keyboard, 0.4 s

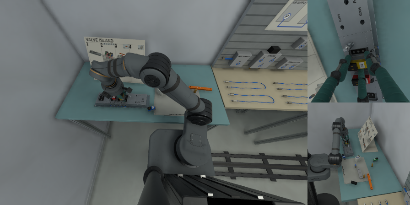R -214 591 379, 0 98 21, 46 19 -87, 41. Base. Camera 645, 0 87 49, 100 0 0

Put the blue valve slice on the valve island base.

> d23 r59 s7 i2 q7 j5 z15
